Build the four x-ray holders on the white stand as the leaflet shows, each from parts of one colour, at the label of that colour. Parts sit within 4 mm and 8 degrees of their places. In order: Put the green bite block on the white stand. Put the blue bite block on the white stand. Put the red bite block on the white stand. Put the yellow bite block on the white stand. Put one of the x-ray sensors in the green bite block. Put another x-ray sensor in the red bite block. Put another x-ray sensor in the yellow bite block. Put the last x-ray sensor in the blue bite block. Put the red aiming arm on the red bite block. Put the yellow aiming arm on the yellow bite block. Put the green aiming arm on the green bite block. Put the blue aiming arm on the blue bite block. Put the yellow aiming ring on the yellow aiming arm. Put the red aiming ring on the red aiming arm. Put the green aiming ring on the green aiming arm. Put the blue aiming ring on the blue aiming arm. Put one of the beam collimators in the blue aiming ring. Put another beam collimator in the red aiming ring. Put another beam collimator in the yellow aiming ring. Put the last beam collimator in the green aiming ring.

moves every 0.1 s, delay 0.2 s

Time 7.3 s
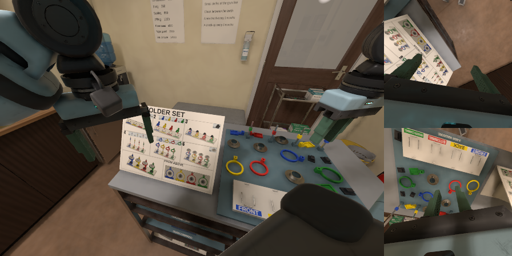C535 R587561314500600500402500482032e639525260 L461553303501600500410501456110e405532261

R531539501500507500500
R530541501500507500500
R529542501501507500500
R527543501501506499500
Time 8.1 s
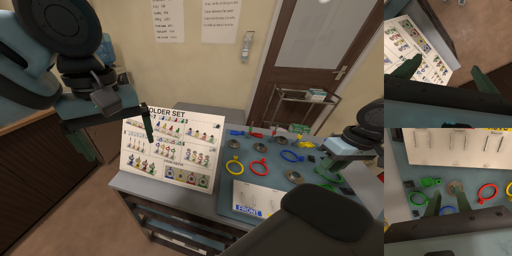C535 R613598314499600500400499501032e640525245 L461553303501600500410501456110e405532261

R512525500
R508516500501501500500
R504507500
R501502500
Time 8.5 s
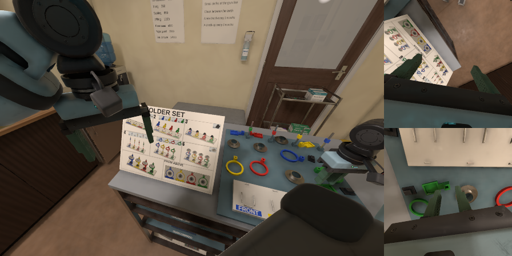C535 R618610314500600500400500503032e641526246 L461553303500600500410501456110e405532261

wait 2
R500499501
R500500503500499500500
R500503503500498500500
R500506502
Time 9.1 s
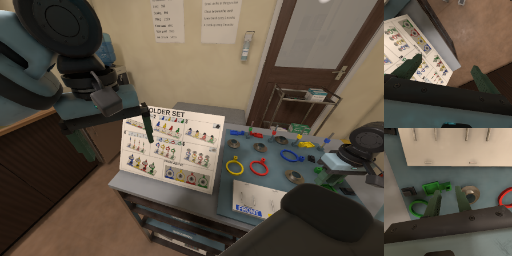C535 R619610315500600500400500503032e641526247 L461553303500600500410500456110e405532261

R500513501e501506505
R500518500e501507508
R500517500e501505507
R500514500
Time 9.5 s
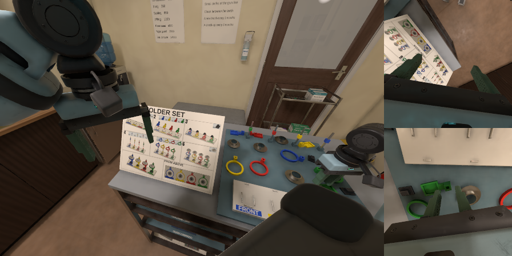C535 R619614315500600500400500502032e641528249 L462553303500600500410500456110e405532261

R500509500
hold
R501501500
R500500500500500500477
